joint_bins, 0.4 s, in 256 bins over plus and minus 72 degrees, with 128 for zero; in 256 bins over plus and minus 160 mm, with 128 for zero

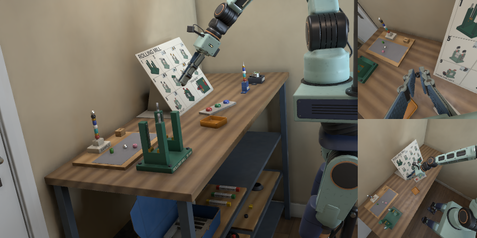R joints 74 39 59 119 16 21 99, 543 -69 170, 51 43 -75, 64 -77 0, 14. Torso joints 429. Base. Camera -129 1299 516, 44 -84 -31, -90 -43 -12

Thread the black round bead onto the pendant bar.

150 124 129 130 134 129 123 19 128 128 128 128
